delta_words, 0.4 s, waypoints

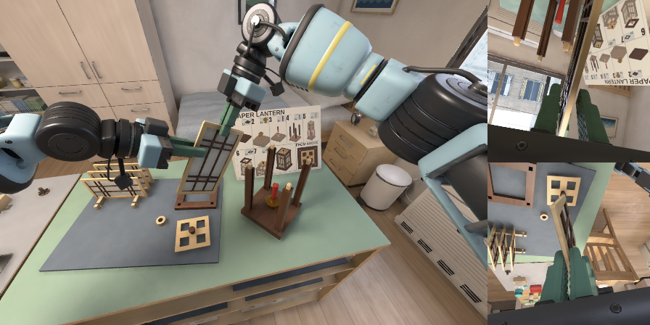R -48 220 369, -42 87 -25, 51 0 -86, 5. L -108 249 331, 75 50 44, -52 1 86, 20. Base. Camera 608, 0 66 75, 100 0 0

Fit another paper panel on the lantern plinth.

R right 0 tipaway 0 close 5 L left 6 up 3 near 2 tipaway 0 B500500500
